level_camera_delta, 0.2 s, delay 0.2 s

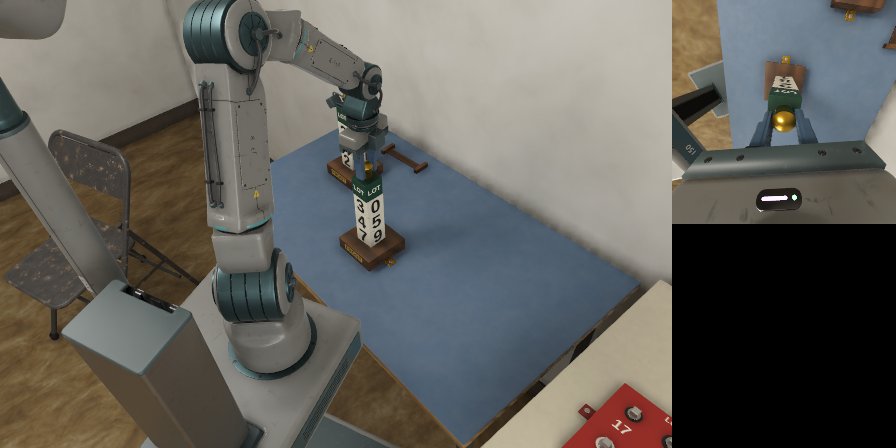R -7 728 918, 0 100 1, 66 0 75, 31. Base. Camera 985, -7 69 72, 99 10 0

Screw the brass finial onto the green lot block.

R497501501500596501470 B500500500
